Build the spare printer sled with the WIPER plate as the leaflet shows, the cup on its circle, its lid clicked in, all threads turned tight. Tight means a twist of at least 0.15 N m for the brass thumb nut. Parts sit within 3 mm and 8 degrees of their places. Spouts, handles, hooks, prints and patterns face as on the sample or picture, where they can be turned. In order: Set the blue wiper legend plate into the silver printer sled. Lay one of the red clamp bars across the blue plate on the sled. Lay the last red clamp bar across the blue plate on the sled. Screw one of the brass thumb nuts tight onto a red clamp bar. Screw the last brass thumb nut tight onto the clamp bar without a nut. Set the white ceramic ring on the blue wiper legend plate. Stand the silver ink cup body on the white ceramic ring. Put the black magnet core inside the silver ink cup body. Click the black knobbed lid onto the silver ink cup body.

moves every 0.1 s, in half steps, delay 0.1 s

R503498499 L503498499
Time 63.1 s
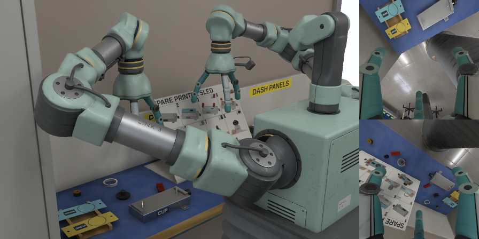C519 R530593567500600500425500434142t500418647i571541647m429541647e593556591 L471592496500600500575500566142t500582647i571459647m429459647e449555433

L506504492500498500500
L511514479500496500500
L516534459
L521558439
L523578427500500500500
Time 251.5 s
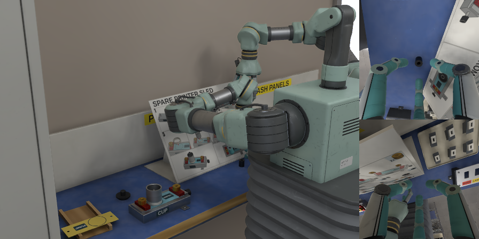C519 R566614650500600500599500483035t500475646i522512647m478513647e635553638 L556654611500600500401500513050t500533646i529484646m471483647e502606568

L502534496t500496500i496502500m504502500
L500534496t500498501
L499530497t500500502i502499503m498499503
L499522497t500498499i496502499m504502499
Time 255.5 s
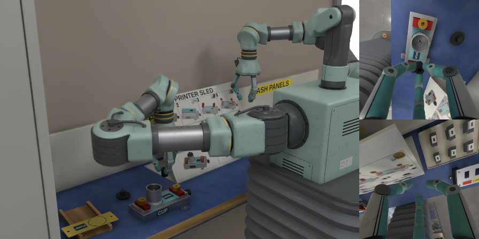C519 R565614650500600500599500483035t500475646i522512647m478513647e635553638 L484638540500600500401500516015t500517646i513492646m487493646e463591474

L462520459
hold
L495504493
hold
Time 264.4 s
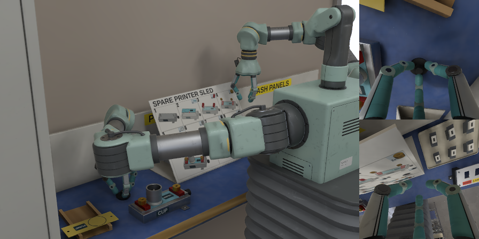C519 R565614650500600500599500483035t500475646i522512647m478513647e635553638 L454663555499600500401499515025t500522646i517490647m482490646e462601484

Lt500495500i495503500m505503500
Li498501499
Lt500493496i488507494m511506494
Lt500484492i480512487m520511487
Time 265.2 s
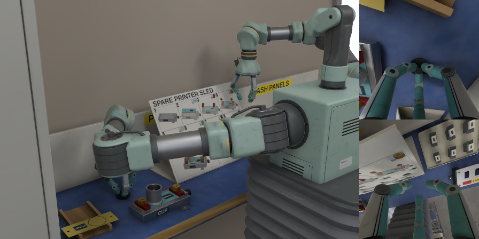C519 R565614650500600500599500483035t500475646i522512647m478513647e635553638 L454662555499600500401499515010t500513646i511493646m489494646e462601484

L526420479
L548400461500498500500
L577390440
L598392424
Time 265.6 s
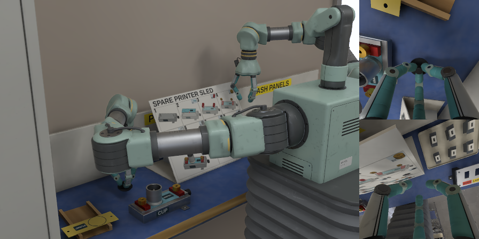C519 R565614650500600500599500483035t500475646i522512647m478513647e635553638 L458652552499600500401499515010t500513646i511493646m489494646e462597482

L612410415498500499500
L612434413498502499500
L595470426
L571500446499502497500
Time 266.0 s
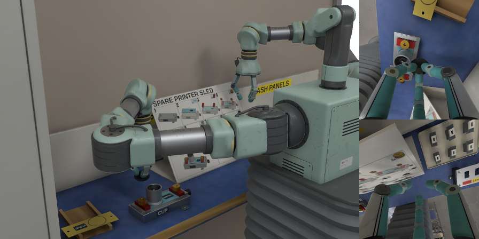C519 R565614650500600500599500483035t500475646i522512647m478513647e635553638 L473639540499600500401499515010t500513646i511493646m489494646e463592472

L544512466499502497500
L524512483
hold
hold
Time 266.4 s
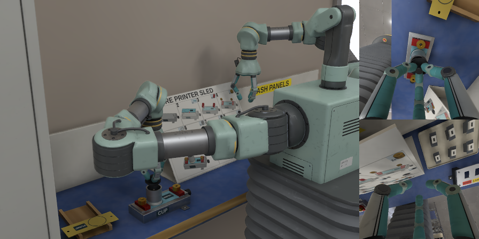C519 R565614650500600500599500483035t500475646i522512647m478513647e635553638 L480640535500600500401500516010t500513646i511493646m489494646e465592467

Li476515482
hold
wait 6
L503498499499502502500t500479487i474516480m526514481
L504502500501504503500t500478487m526515480
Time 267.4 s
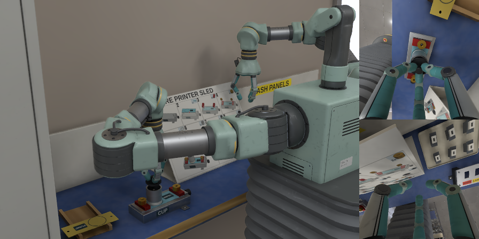C519 R565614650500600500599500483035t500475646i522512647m478513647e635553638 L480641534500600500401500516010t500513646i511493646m489494646e465592467

L504506500501506503500i474517480
L504510500
L503512499
L503512499
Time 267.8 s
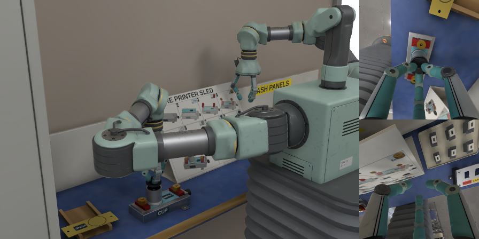C519 R565614650500600500599500483035t500475646i522512647m478513647e635553638 L480642535499600500402499518010t500513646i511493646m489494646e465592467

L503512499
L503512499
L503512499
L503512499
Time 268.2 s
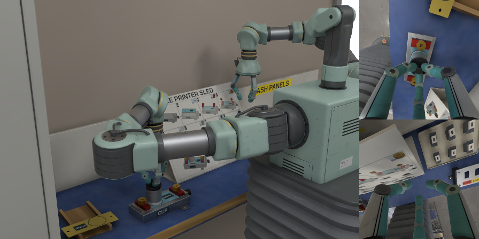C519 R565614650500600500599500483035t500475646i522512647m478513647e635553638 L480644535499600500402499518010t500513646i511493646m489494646e465593466

L503512499
L503514499
L503520499
L503522499
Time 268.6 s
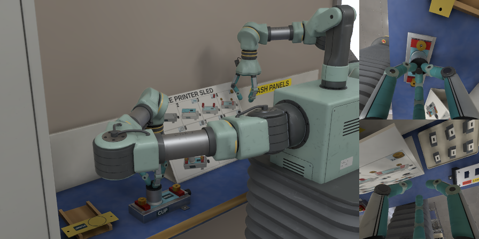C519 R565614650500600500599500483035t500475646i522512647m478513647e635553638 L480645535499600501402499518010t500513646i511494646m489494646e465593466

L503526499i472516479m527516479
L503530499t500478486i472516478m528516478
L503536499498500499500t500477486
L501540498i471516478
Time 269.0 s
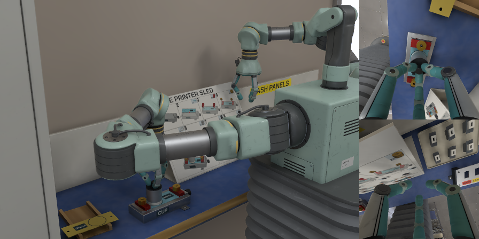C519 R566613650500600500599500483035t500475646i522512647m478513647e635554638 L480645535498600501402498518010t500513645i511494645m489494645e465594466

L498500499500500500500
L500500500
hold
L501500498
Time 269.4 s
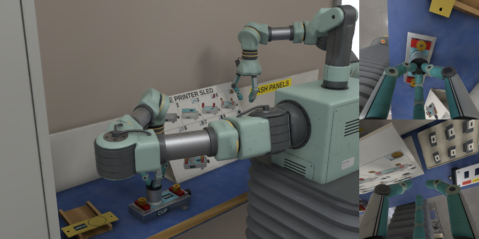C519 R566614650500600500599500483035t500475646i522512647m478513647e635554638 L480645535498600501402498518010t500513645i511494645m489494645e465594466

hold
hold
L504500496498500499500
hold
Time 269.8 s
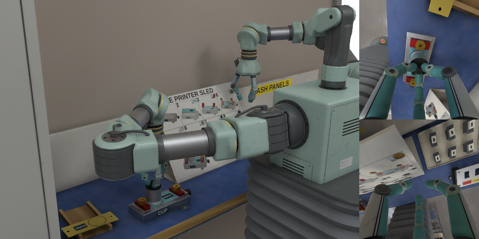C519 R565614650500600500599500483035t500475646i522512647m478513647e635553638 L480645535498600501402498518010t500513645i511494645m489494645e465594466

hold
hold
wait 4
L505500498
L506498496
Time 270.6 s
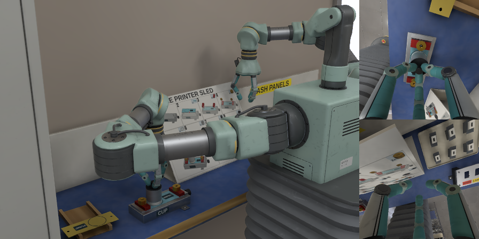C519 R565614650500600500599500483035t500475646i522512647m478513647e635553638 L480645535499600500402499518010t500513645i511493645m489494645e465594466

hold
hold
hold
hold
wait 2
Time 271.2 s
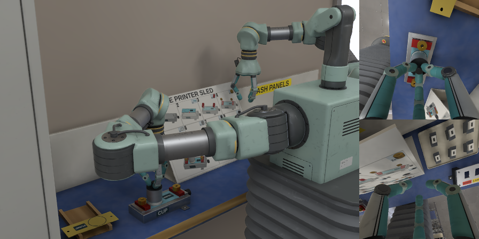C519 R565614650500600500599500483035t500475646i522512647m478513647e635553638 L481645534499600500402499518011t500514646i512493646m489494646e465594466

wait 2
Lt500488494i484509491m516509491
Lt500501500i499500500m501500500
Lt500501500i501499500m499499500
Lt500502500i502499500m498499500
Lt500503500i503498500m497498500
Lt500505500i505497500m495497500
Lt500506501i506497501m493496501
Lt500506501i506496501m493496501
Lt500506501i505497501m494496501
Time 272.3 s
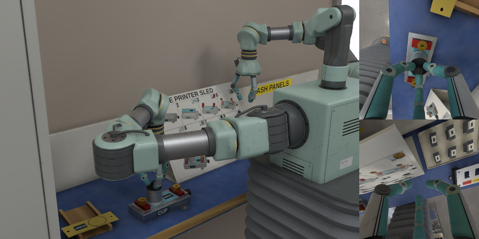C519 R565614650500600500599500483035t500475646i522512647m478513647e635553638 L481645534499600500402499518021t500519646i516491645m484491645e465594466

Lt500505501i505497501m495497501
L501490498t500503501
L500470496t500495499i496502499m504502499
L492446485t500488496i488507495m512507495
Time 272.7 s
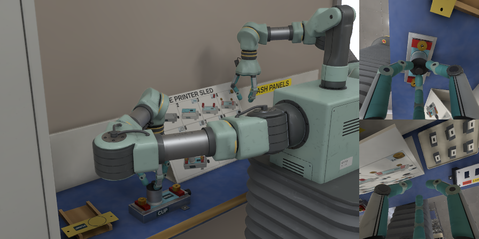C519 R565614650500600500599500483035t500475646i522512647m478513647e635553638 L481645534499600500402499518031t500525647i520488646m480488646e465594466

L476422468500500500500t500482492i479512489m521512489
L462410450t500502501i503498502m497499502
L452408436
L451418433501500498500
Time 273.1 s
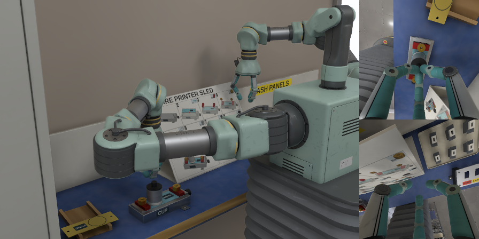C519 R565614650500600500599500483035t500475646i522512647m478513647e635553638 L477635530499600500402499518010t500515644i510494643m489494643e467589461

L456432440
L469452455
L482472473498500499500i501500500
hold
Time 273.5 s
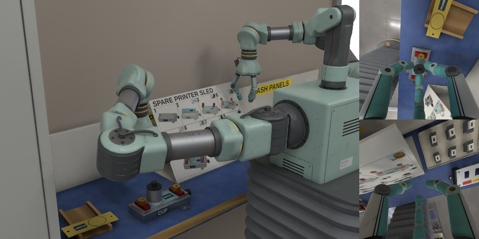C519 R565613650500600500599500483035t500475646i522512647m478513647e635553638 L470625521500600501402500518027t500521646i518489646m481490646e470588454

hold
L501496498
hold
hold
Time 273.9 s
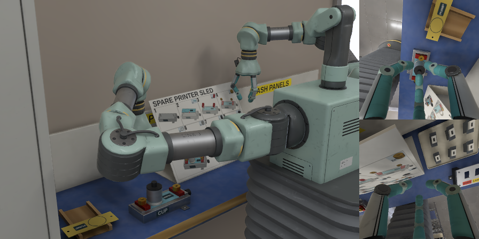C519 R565614650500600500599500483035t500475646i522512647m478513647e635553638 L469624520500600500402500518027t500521646i519489646m481490647e470588454

hold
hold
hold
hold
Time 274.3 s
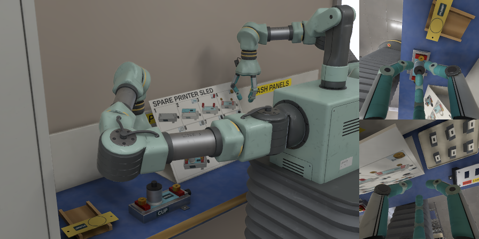C519 R565614650500600500599500483035t500475646i522512647m478513647e635553638 L469624520500600500402500518027t500521646i519489646m481490647e470588454

hold
hold
hold
hold
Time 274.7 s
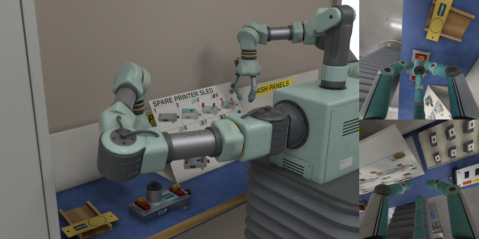C519 R565614650500600500599500483035t500475646i522512647m478513647e635553638 L469624520500600500402500518027t500521646i519489646m481490647e470588454

done
